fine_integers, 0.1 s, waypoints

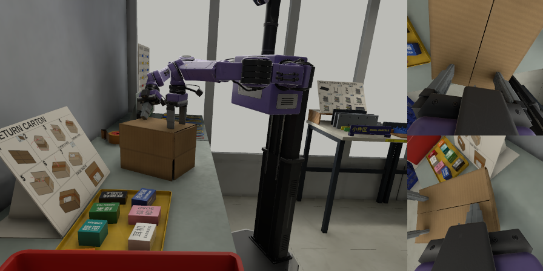R 594 -92 212, 37 58 -72, 67 -71 -23, 0. L 491 52 206, 1 0 -100, -70 -72 -1, 94. Base. Camera 820 1062 438, -39 -88 -25, -92 39 5
59393,-9203,21200,-24138,-8311,-8051,0,49125,5168,20596,-29062,11797,-61,9355,0,0,0

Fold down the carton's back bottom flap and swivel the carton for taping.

60180,-8644,20800,-24133,-8251,-8036,26,49030,4724,19994,-29480,10824,49,9360,1,1,1
